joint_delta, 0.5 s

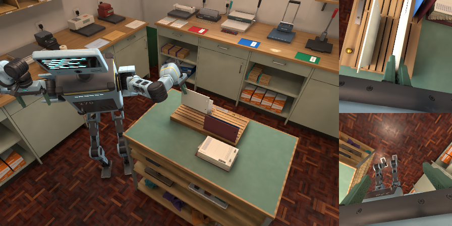R joints 164 40 -85 98 -49 115 -111, 382 -202 434, 0 0 -100, 0 -100 0, 110. L joints 138 24 71 132 -82 -97 -110, 134 627 214, 32 37 -87, 75 -67 0, 4. Torso joints 371. Base. Camera 1314 334 1166, -72 11 -69, 15 99 0

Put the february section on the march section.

R500501500500500500500500 L512497461488473482514496
